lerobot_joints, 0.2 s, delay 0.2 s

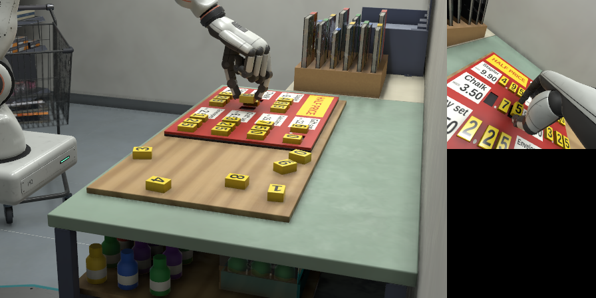R joints -36 10 106 -51 44 53, 599 304 926, 4 0 -100, 100 -4 4, 18, tips 21 39 177, 22 94 178, 9 63 91, -14 59 82, -31 59 74. Torso joints 396. Base. Camera 949 -1244 1319, -24 91 -33, 96 26 2
{"j1.pos": -35.9, "j2.pos": 10.2, "j3.pos": 105.9, "j4.pos": -50.6, "j5.pos": 44.0, "j6.pos": 53.0, "grip.pos": 13, "thumb_x.pos": 21.2, "thumb_y.pos": 38.9, "thumb_z.pos": 176.8, "index_x.pos": 21.6, "index_y.pos": 93.8, "index_z.pos": 177.9, "middle_x.pos": 9.2, "middle_y.pos": 63.5, "middle_z.pos": 91.2, "ring_x.pos": -14.4, "ring_y.pos": 59.2, "ring_z.pos": 81.6, "little_x.pos": -30.8, "little_y.pos": 58.9, "little_z.pos": 74.3, "t1.pos": 396.0, "forward.pos": 0.0, "left.pos": 0.0, "turn_left.pos": 0.0}

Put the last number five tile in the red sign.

{"j1.pos": -36.0, "j2.pos": 10.8, "j3.pos": 106.6, "j4.pos": -51.3, "j5.pos": 42.7, "j6.pos": 54.8, "grip.pos": 2, "thumb_x.pos": 21.5, "thumb_y.pos": 45.6, "thumb_z.pos": 175.5, "index_x.pos": 22.4, "index_y.pos": 87.3, "index_z.pos": 176.3, "middle_x.pos": 9.2, "middle_y.pos": 62.9, "middle_z.pos": 91.5, "ring_x.pos": -14.2, "ring_y.pos": 59.0, "ring_z.pos": 81.5, "little_x.pos": -29.8, "little_y.pos": 58.0, "little_z.pos": 75.0, "t1.pos": 396.0, "forward.pos": -0.1, "left.pos": 0.0, "turn_left.pos": 0.0}
